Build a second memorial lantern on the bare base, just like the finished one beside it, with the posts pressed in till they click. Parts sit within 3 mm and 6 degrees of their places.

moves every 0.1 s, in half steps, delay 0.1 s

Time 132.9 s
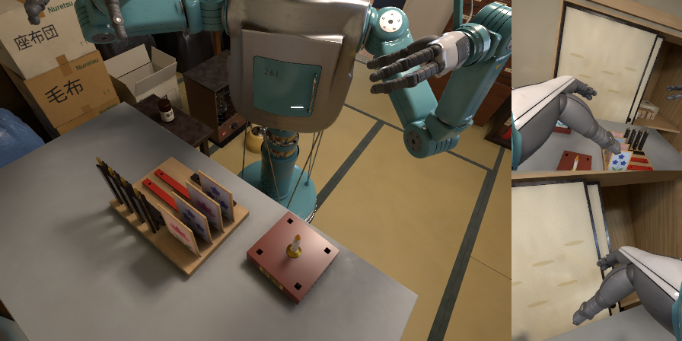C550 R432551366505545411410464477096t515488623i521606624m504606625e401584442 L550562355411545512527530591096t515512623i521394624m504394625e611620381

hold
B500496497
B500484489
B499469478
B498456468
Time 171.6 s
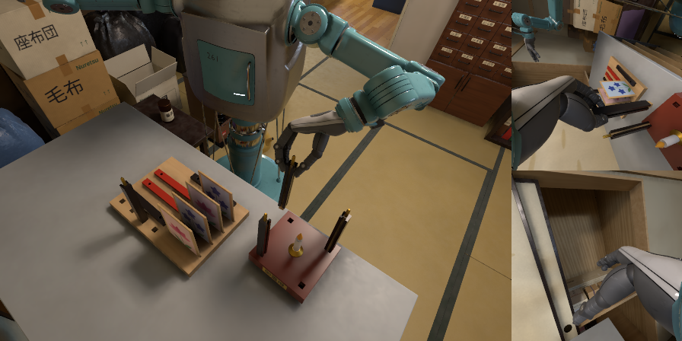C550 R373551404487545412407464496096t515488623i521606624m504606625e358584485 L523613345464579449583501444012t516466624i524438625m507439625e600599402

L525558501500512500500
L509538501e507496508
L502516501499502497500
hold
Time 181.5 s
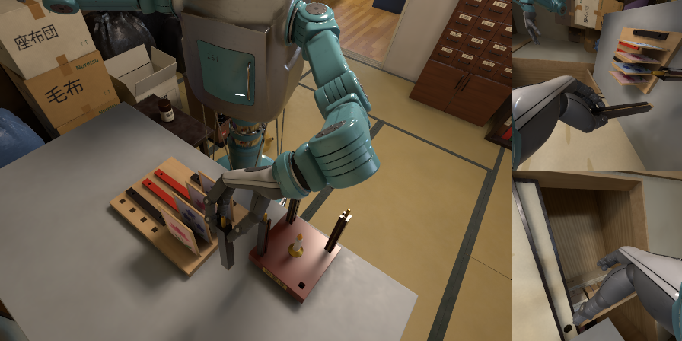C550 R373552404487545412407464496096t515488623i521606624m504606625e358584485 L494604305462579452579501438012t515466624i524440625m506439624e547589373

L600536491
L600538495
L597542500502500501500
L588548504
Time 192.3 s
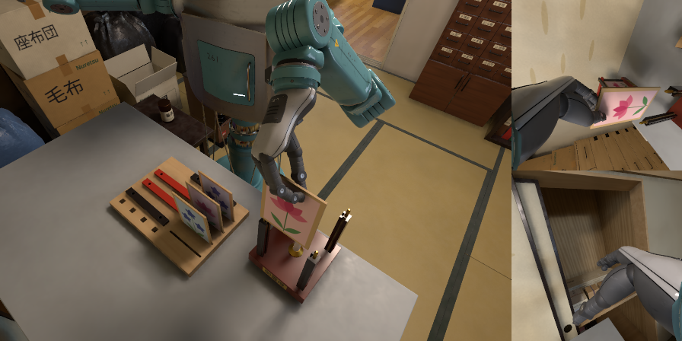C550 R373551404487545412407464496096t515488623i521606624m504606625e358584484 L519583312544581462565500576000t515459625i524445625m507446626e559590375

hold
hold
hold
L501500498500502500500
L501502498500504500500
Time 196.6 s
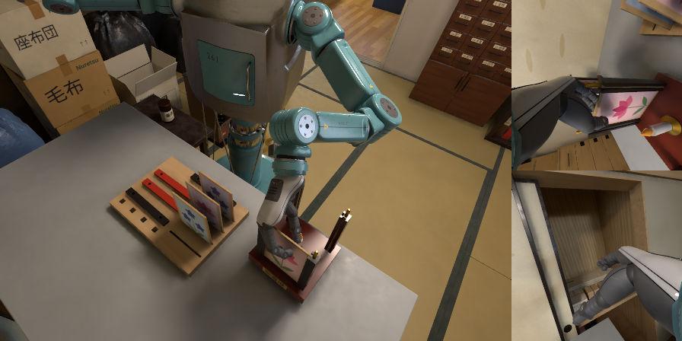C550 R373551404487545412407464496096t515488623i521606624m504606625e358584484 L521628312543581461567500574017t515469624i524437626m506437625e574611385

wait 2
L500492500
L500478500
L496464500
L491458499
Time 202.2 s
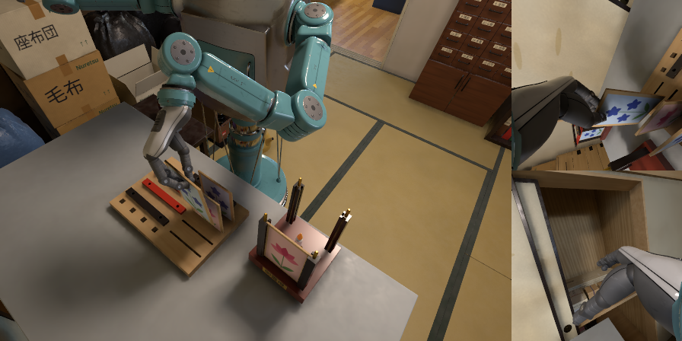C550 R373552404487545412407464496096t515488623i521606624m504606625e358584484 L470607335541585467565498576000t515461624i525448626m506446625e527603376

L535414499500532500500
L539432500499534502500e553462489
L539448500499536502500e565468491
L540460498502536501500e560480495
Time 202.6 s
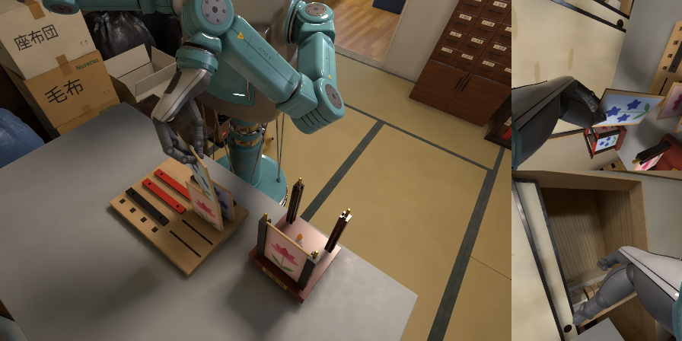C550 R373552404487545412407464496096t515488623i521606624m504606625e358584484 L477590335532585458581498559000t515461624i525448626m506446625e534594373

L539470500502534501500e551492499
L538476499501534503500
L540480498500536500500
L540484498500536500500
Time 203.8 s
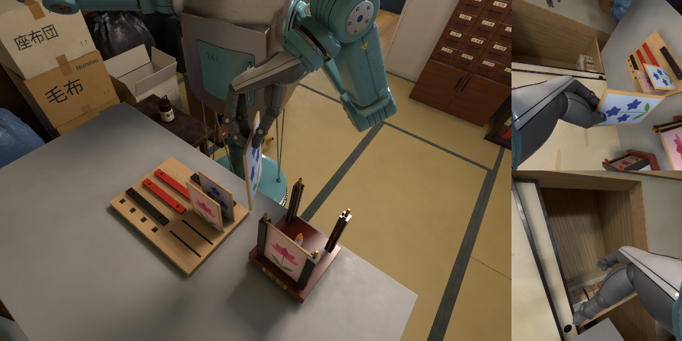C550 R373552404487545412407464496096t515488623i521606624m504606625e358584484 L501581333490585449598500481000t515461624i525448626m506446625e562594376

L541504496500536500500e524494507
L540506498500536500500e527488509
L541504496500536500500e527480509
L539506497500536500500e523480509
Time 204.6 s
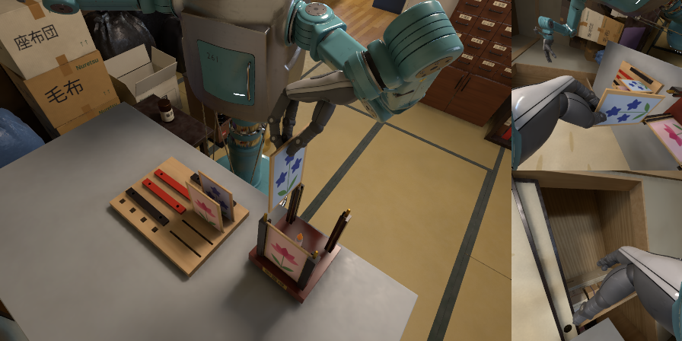C550 R373551404487545412407464496096t515488623i521606624m504606625e358584484 L516583333466585459578501437000t515461624i525448626m506446625e571589379

Lt503483494i496511496
hold
hold
L501500498503496502500
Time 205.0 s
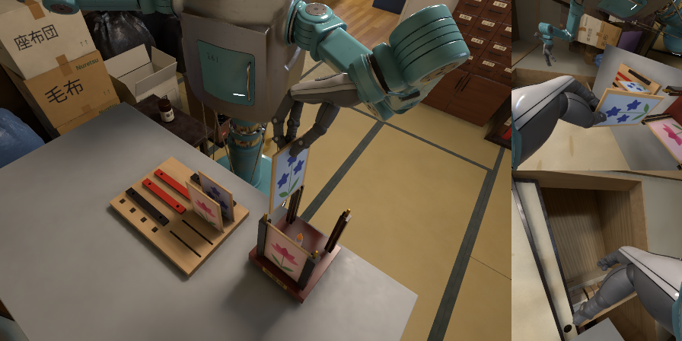C550 R373552404487545412407464496096t515488623i521606624m504606625e358584484 L517583333465585460576501435000t515461624i523448626m506446625e571588379

L502500497508494507500
L502500497509494508500
L501500498509494505500
L500502500505496503500
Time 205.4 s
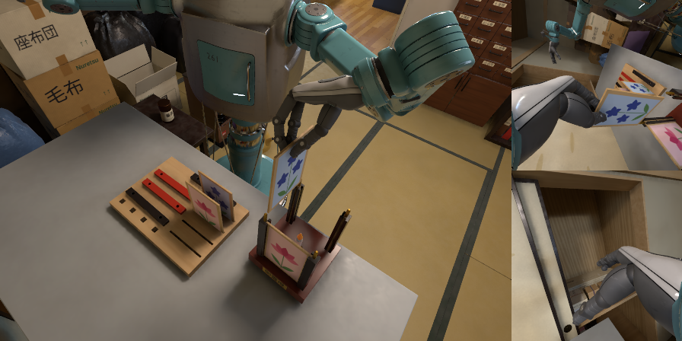C550 R373551404487545412407464496096t515488623i521606624m504606625e358584484 L517583332463585463578507438000t515461624i523448626m506446625e572589379

hold
hold
hold
L500500500501502498500
L500504500504502498500
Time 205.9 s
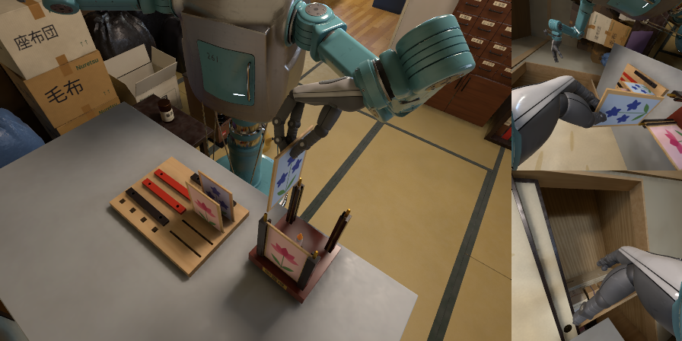C550 R373551404487545412407464496096t515488623i521606624m504606625e358584484 L517583332463586464579509439000t515461624i523448626m506446625e572589379

L500514500
L500524500501500498500
L500530500
L500530500
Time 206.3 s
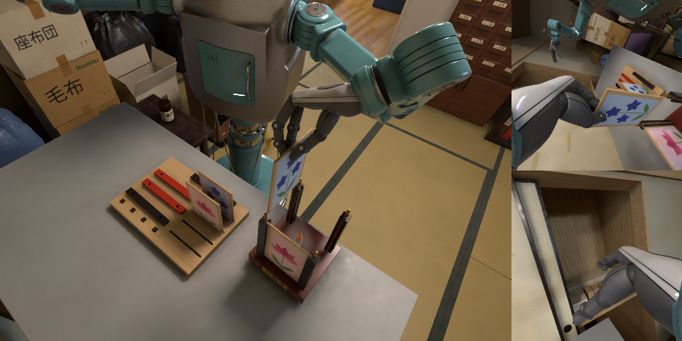C550 R373552404487545412407464496096t515488623i521606624m504606625e358584484 L517586332464587466578509438000t515461624i523448626m506446625e572590379

L500530500
L500528500
L500518500
hold
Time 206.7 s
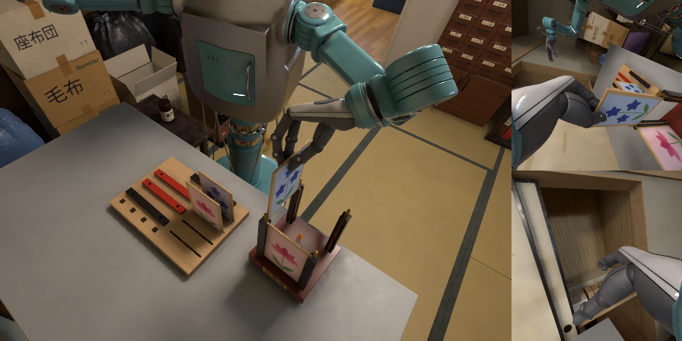C550 R373551404487545412407464496096t515488623i521606624m504606625e358584484 L517593332464587466578508438000t515461624i523448626m506446625e574594381

hold
hold
L500520500
L500542500
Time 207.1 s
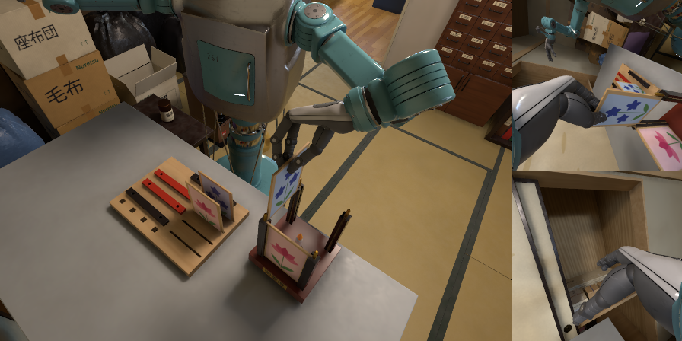C550 R373551404487545412407464496096t515488623i521606624m504606625e358584484 L517594332464587466578509438000t515461624i523448626m506446625e575595381

L500556500
L500560500
L500562500
L500562500
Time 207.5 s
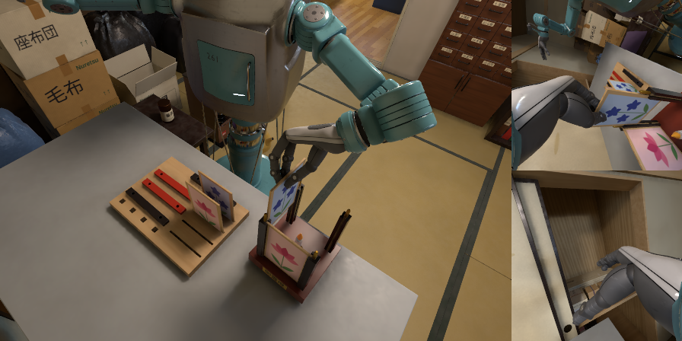C550 R373551404487545412407464496096t515488623i521606624m504606625e358584484 L517606332464587466578509438000t515461624i523448626m506446625e578600383

L502562501
L502562501
L500562500e514518515
L501560498
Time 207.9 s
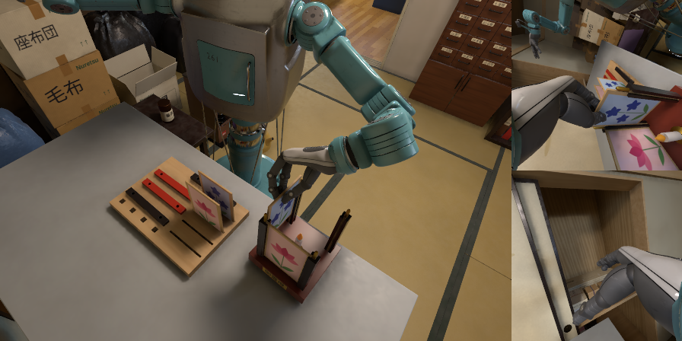C550 R373551404487545412407464496096t515488623i521606624m504606625e358584484 L517619332464587466578509438000t515461624i523448626m506446625e581606387

L501548498
L501534498
L500518500
hold
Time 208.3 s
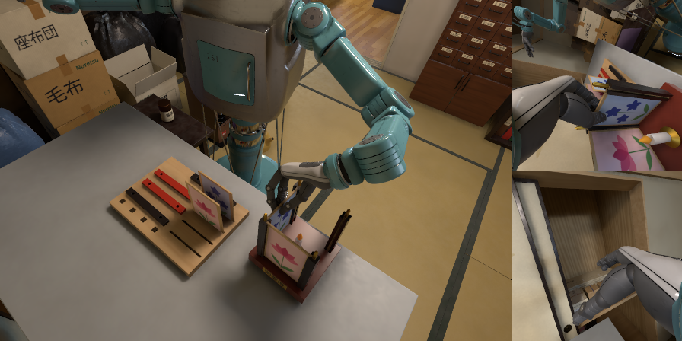C550 R373552404487545412407464496096t515488623i521606624m504606625e358584484 L517628332464587466578509438000t515460624i523448626m506446625e582609389

hold
Lt502492497i499506498m500504498
Lt501500500i500501500m500501500
Lt500501500i500499500m500499500
Lt500501500i499498500m500498500
L503500499t500502500i499498500m500498500
Lt500502500i499497500m500497500
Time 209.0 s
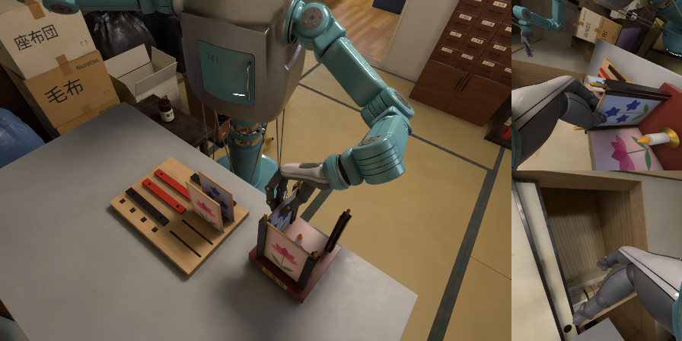C550 R373552404487545412407464496096t515488623i521606624m504606625e358584484 L517628332464587466578508438003t514463625i523445627m506444625e582609389

Lt501508500i500488499m500492500
Lt501506500i501489499
Li501494499m500496500
Li501500500
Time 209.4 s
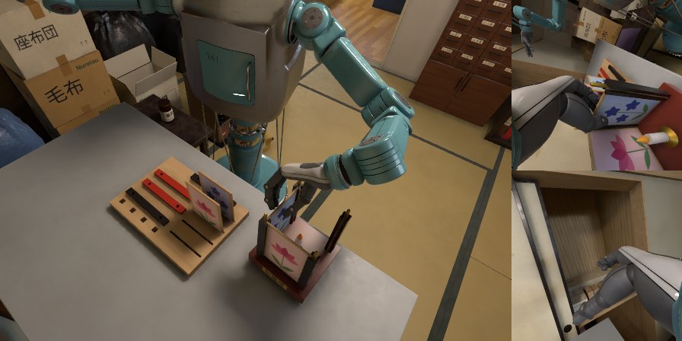C550 R373551404487545412407464496096t515488623i521606624m504606625e358584484 L517628332464587466578509438018t515469625i523435626m506436625e582609389

Lm500501500
hold
L498492499
L498478499
L497470501501498498500
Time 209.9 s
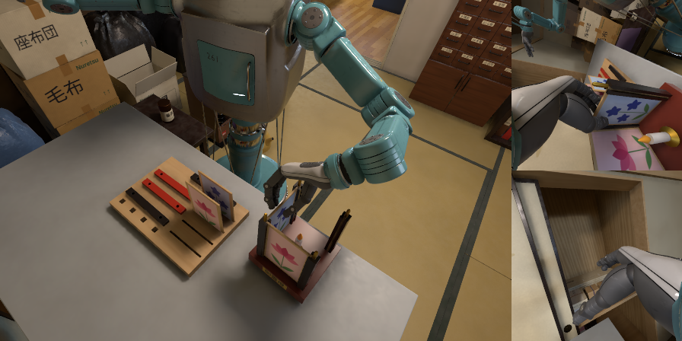C550 R373551404487545412407464496096t515488623i521606624m504606625e358584484 L517627332464587466578509438018t515470625i524436626m506437625e582609389

L492470502505492496500
L486474504507488495500
L484482504507488495500
L484488504508486493500
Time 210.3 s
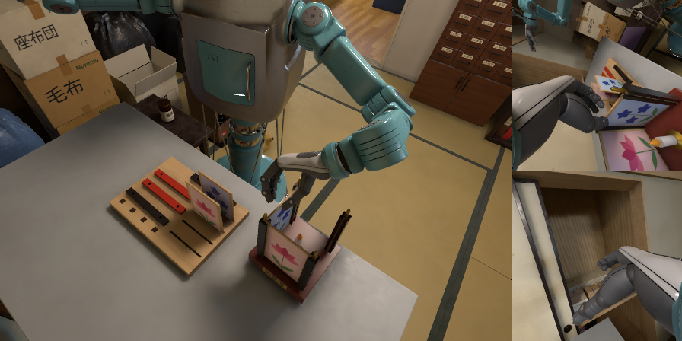C550 R373551404487545412407464496096t515488623i521606624m504606625e358584484 L515621333468589467582508444018t515470625i524436626m506437625e581607387

L482490503509484492500
L479492504511482493500
L476494505513480494500
L475496507515478490500
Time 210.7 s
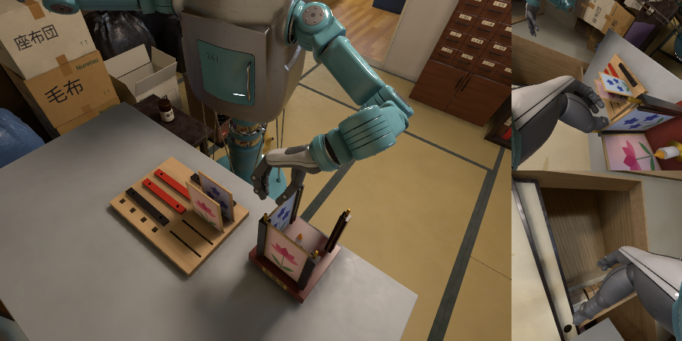C550 R373552404487545412407464496096t515488623i521606624m504606625e358584484 L511619334477593471589507455018t515470625i524436626m506437625e579606386

L471496506517474491500
L468498507518472492500
L468500507518472492500
L468502507520470493500
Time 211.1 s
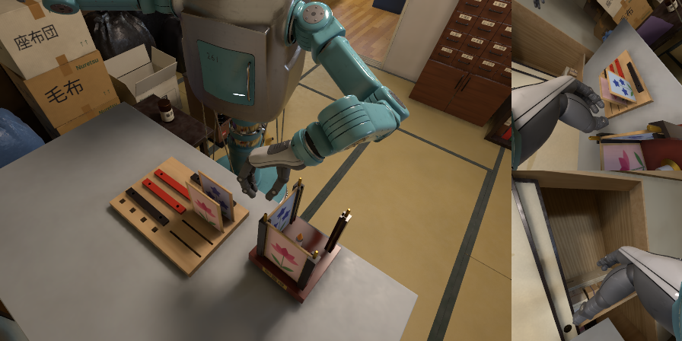C550 R373551404487545412407464496096t515488623i521606624m504606625e358584484 L506619335489597480596506474018t515470625i524436626m506437625e575605383

L466502506520470493500
L466502506522470494500
L469504505521470496500
L469506505520470498500
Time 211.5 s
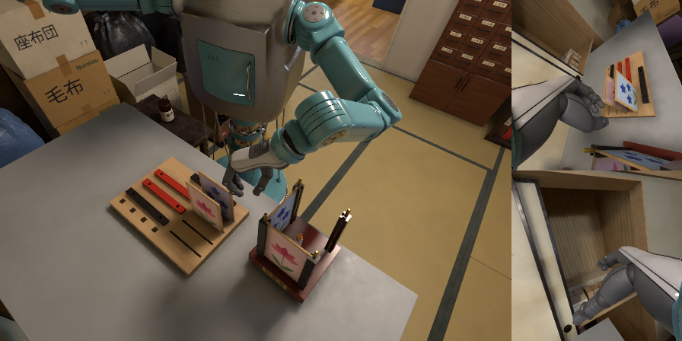C550 R373552404487545412407464496096t515488623i521606624m504606625e358584484 L499620337497600493600503497018t515470625i524436626m506437625e570604381

L469506505519470499500
L469506505521468500500
L471506506520468502500
L471506506520470502500e492500498
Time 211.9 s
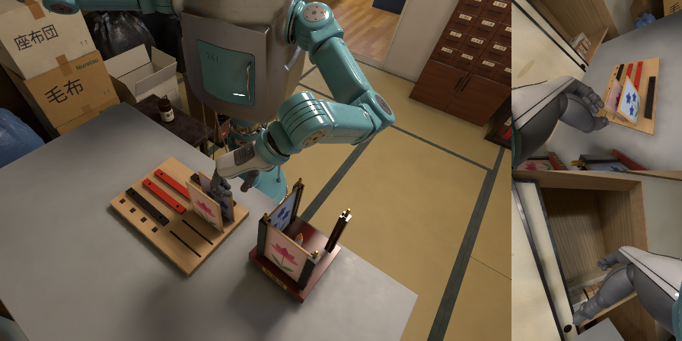C550 R373552404487545412407464496096t515488623i521606624m504606625e358584484 L492621339497600508598501520018t515470625i524436626m506437625e566605379

L471508506519470504500
L471508506518468506500
L470512508518468506500
L471510506518468506500
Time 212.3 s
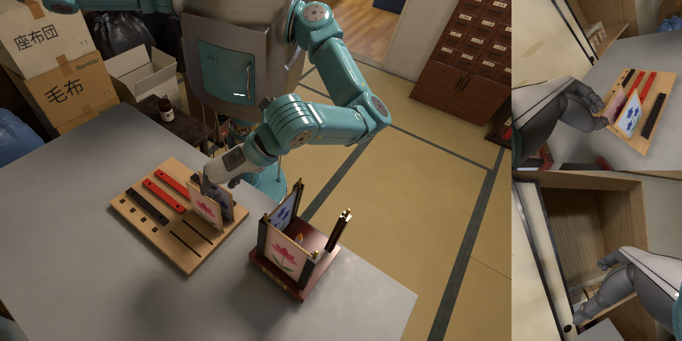C550 R373552404487545412407464496096t515488623i521606624m504606625e358584484 L486623341491598520591500542018t515470625i524436626m506437625e564606379

L473510507517468507500
L473512507516468509500
L473512507515468511500
L472510509515470511500
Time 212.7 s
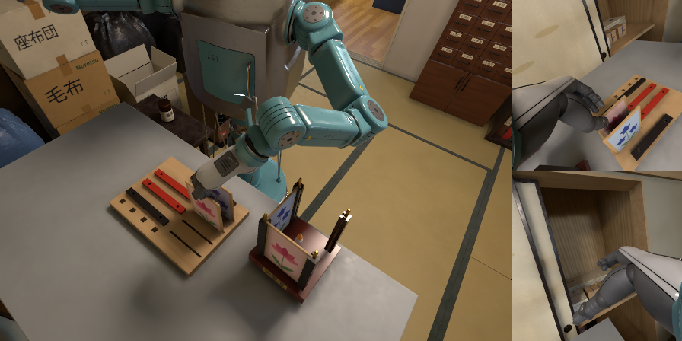C550 R373551404487545412407464496096t515488623i521606624m504606625e358584484 L479625343480594528578498562018t515470625i524436626m506437625e564609380

L474510508512472511500
L480510507510474510500
L485506505508480507500
L491504504504488505500
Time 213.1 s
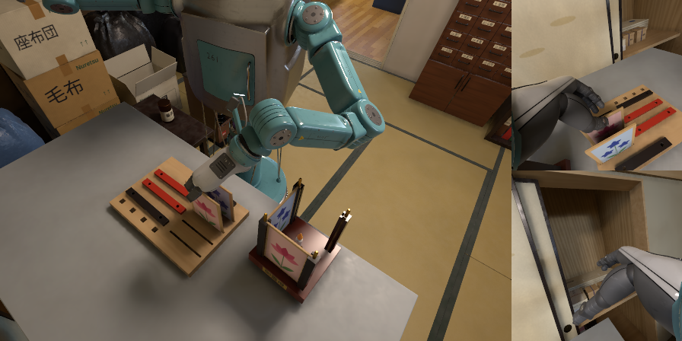C550 R373551404487545412407464496096t515488623i521606624m504606625e358584484 L474627344467589531564498577018t515470625i524436626m506437625e564612381

hold
hold
hold
L500520500
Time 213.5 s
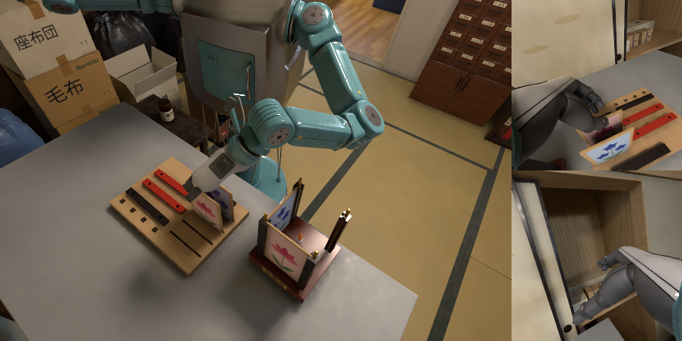C550 R373551404487545412407464496096t515488623i521606624m504606625e358584484 L473627345464588530562498579018t515470625i524436626m506437625e564613381

L498540499t500496500i500504500m500502500
L500544500t500494500i500506500m500505500
L500534500t500494500i500506500
L500520500t500494500i500507500m500505500
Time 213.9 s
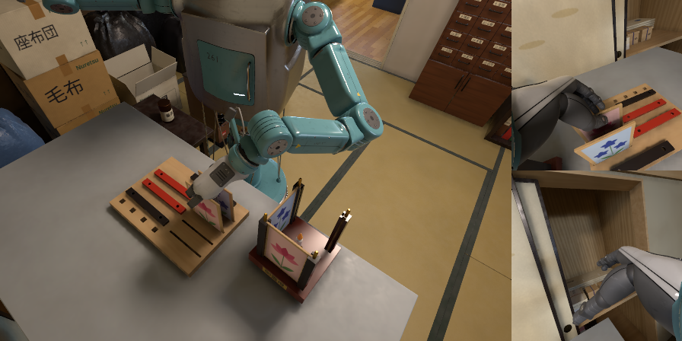C550 R373552404487545412407464496096t515488623i521606624m504606625e358584484 L473634345464588531562498579010t515465625i524441626m506440625e565616383

Lt500495500i500507500m500505500
Lt500495499i500506499m500505500
Lt500499499i500502499m500505500
Lt500495499i499504499m500501500
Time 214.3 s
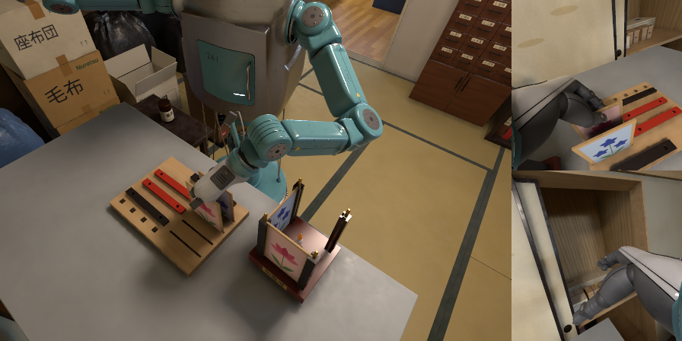C550 R373551404487545412407464496096t515488623i521606624m504606625e358584484 L473636345464588530562498579001t515462625i524446626m506446626e565617383

Lt501488497i498506498m500502498
Lt502482494i498509497m500505497
Lt502482493i498510496m499507496
hold
hold
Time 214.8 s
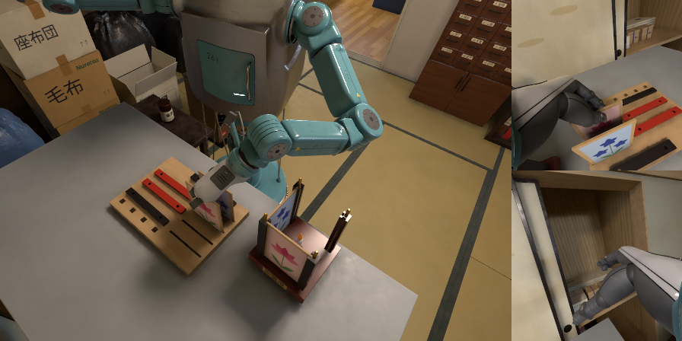C550 R373552404487545412407464496096t515488623i521606624m504606625e358584484 L473636345464588530562498579000t515460625i525447626m506446625e565617383

L500486500m500506497
L500470500
L500454500
L500440500
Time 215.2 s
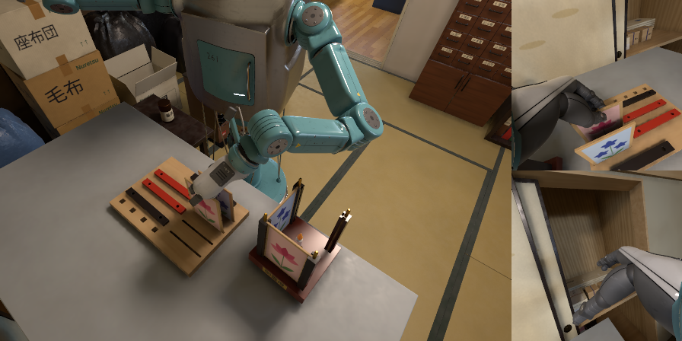C550 R373551404487545412407464496096t515488623i521606624m504606625e358584484 L473632345464588531562498579000t515460625i525447626m506446625e565616383

L503422499
L507408500
L518404497
L530404496
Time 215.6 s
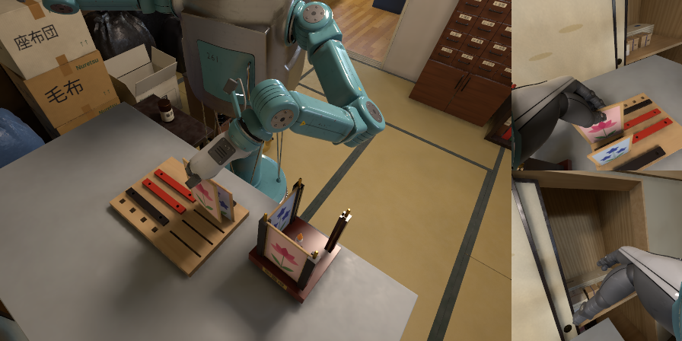C550 R373551404487545412407464496096t515488623i521606624m504606625e358584484 L474614345464588530562498579000t515460624i525447626m506446625e562609379

L545408494500502500500e514448492
L556416491
L569426489
L578438489500502500500
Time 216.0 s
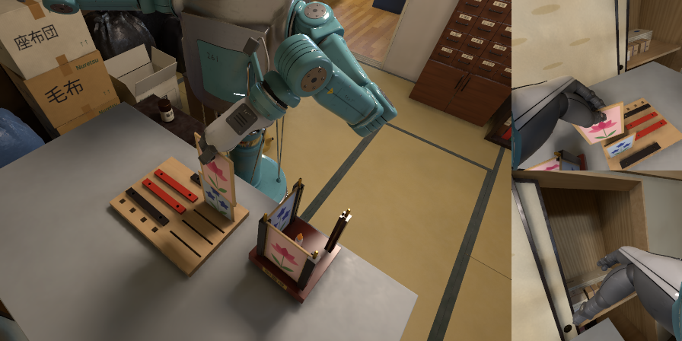C550 R373551404487545412407464496096t515488623i521606624m504606625e358584485 L484596343465588530562498578000t515460624i525447626m506445625e564599377

L586448487499502502500
L593458487
L596470486500502500500
L599478485500502500500
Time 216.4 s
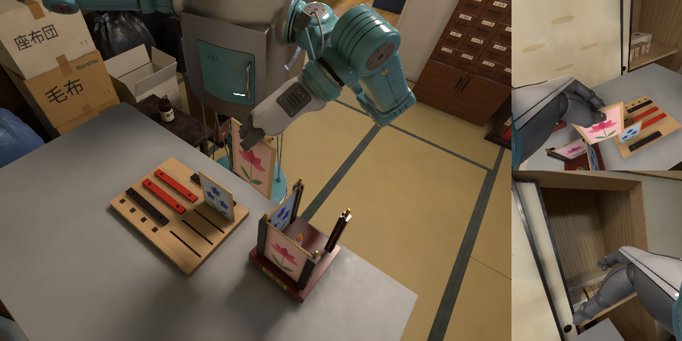C550 R373551404487545412407464496096t515488623i521606624m504606625e358584485 L503585340464588530563499578000t515460624i525447626m506445625e572593380

L600486483500502500500
L599492485500502500500
L595498488498502499500
L586502487
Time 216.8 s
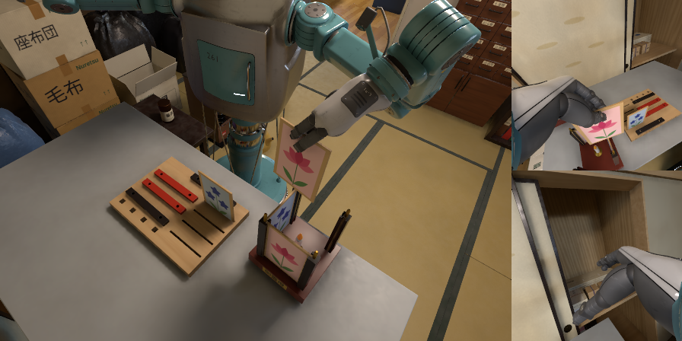C550 R373551404487545412407464496096t515488623i521606624m504606625e358584485 L524582337464588531564500577000t515460624i525447626m506445625e581591384

L566504490500502500500
L546504492
L524502495
L507500500
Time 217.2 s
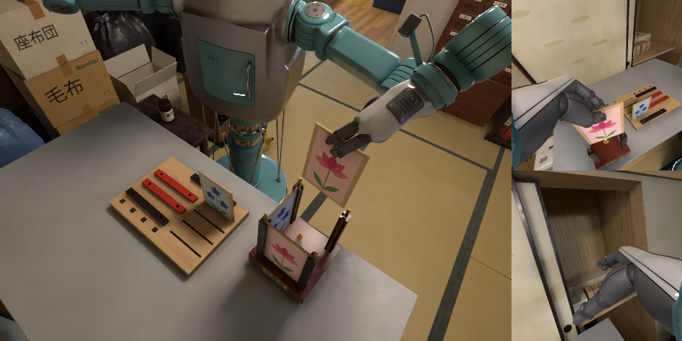C550 R373552404487545412407464496096t515488623i521606624m504606625e358584485 L537583335464588531565500576000t515460624i525447626m506445625e586590388

hold
hold
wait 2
L500500500500496500500
L500500500500494500500t503483494i496510496m499508496
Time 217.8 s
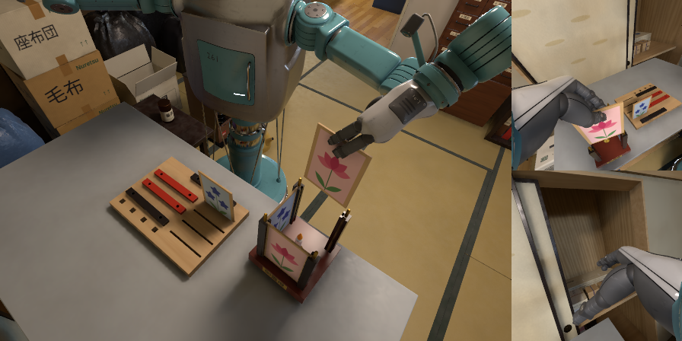C550 R373551404487545412407464496096t515488623i521606624m504606625e358584485 L538583336464588531565500576000t515460624i525447626m506445625e586590388

L501502498500494500500
L501502498500494500500
L502502501500494500500
L502500501500494500500
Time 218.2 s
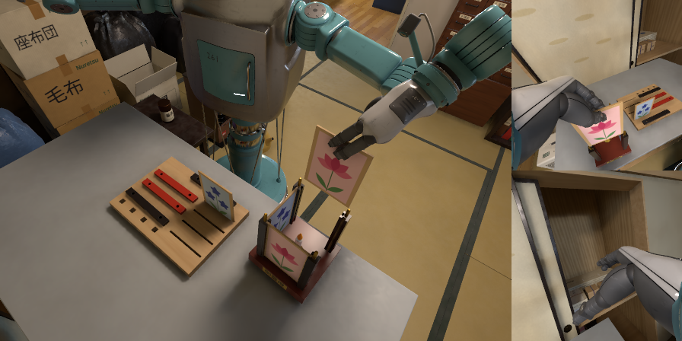C550 R373552404487545412407464496096t515488623i521606624m504606625e358584485 L538583335463588529561500579000t515460625i524447626m506446625e587590389

L502500501500494500500
L500502500500494500500
L500512500
L500524500
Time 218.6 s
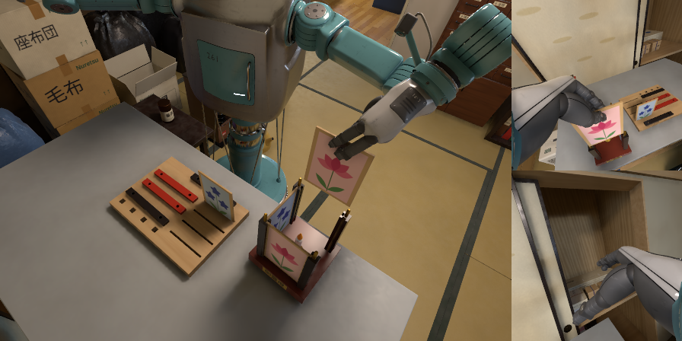C550 R373551404487545412407464496096t515488623i521606624m504606625e358584485 L538584335462588527558500582000t515460625i524447626m506446625e589590390

L501530498
L500532500
L500530500e520502518
L500528500e518502517
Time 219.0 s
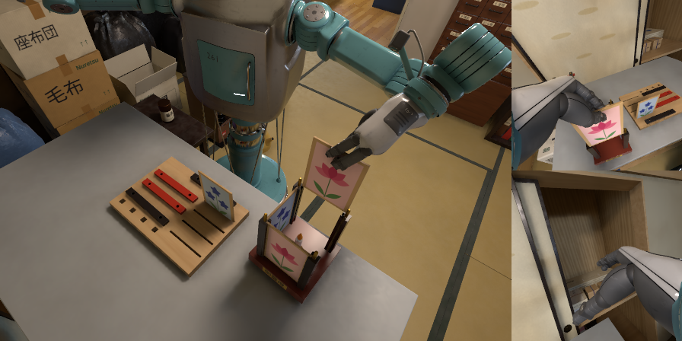C550 R373552404487545412407464496096t515488623i521606624m504606625e358584485 L538590335462588527558500582000t515460625i524447626m506446625e592593392

L500518500
hold
hold
hold
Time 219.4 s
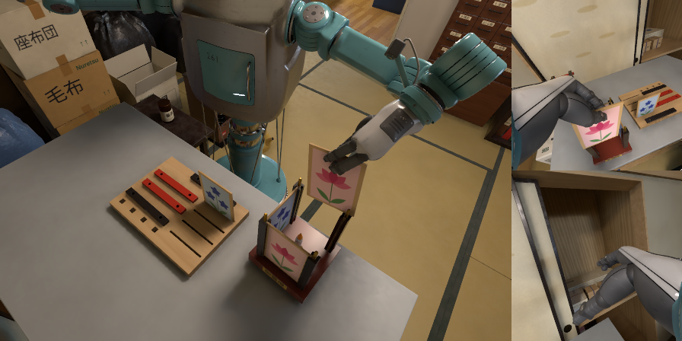C550 R373552404487545412407464496096t515488623i521606624m504606625e358584484 L538593335462588527558500582000t516460625i524447626m506446624e594593394

L503490499
L501478498
L500468500
L499466502t500483494i498510496m500506497
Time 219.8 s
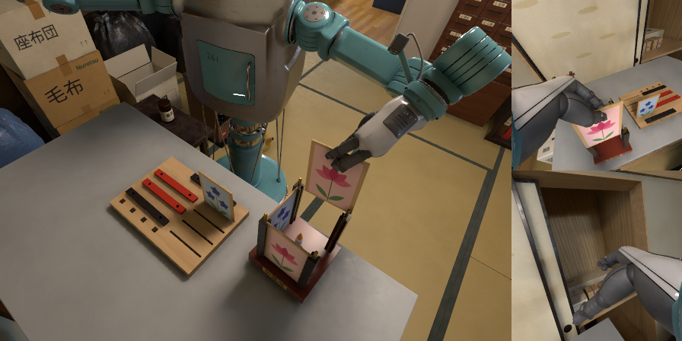C550 R373551404487545412407464496096t515488623i521606624m504606625e358584484 L538590335462588527558500582000t516460625i524447626m506446625e593592393

L500468500
L500474500
L500484500
hold
